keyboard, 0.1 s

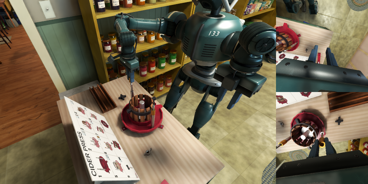R -54 441 609, 1 100 0, -53 1 85, 20. L 276 343 331, 1 100 1, 53 0 -85, 28. Base. Camera 1438, -2 66 75, 100 4 0

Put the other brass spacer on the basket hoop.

R> f2 x19
